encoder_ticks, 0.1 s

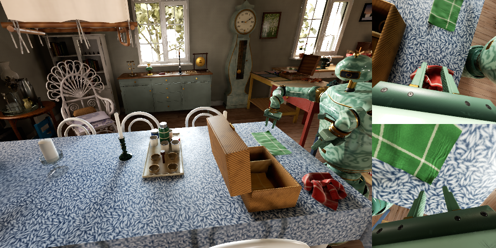R joints 93 55 -82 129 116 -113 55, 442 -221 55, 5 -3 -100, 82 -58 6, 40. L joints 116 92 -77 141 143 -96 12, 367 277 196, 16 -39 -91, -93 -38 0, 34. Torso joints 181. Base. Camera 857 1073 683, 16 -88 -44, -99 -17 -3
3109,2678,1111,3511,3371,758,2673,40,3366,3096,1168,3649,3680,955,2185,34,181,0,0,2048

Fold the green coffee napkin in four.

3138,2659,1102,3482,3400,760,2755,40,3366,3096,1168,3649,3680,955,2185,34,181,0,0,2048
